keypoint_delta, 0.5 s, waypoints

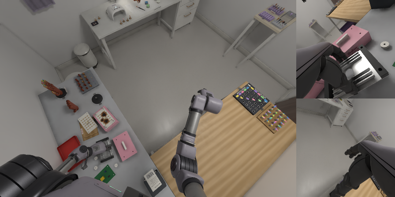R 337 737 279, 0 100 0, 38 0 93, 96, tips 15 -12 123, 26 105 124, 5 106 125, -16 106 122, -40 102 103. L -332 986 -40, 0 100 1, -93 0 -38, 73, tips 15 1 126, 24 -88 126, 5 -88 125, -12 -42 56, -28 -40 51. Base. Camera 1052, 0 93 36, 100 0 0

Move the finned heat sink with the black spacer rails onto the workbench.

R500500500 L500547497513500506486500493t501476501i499513500m500512499r500500500l500500500
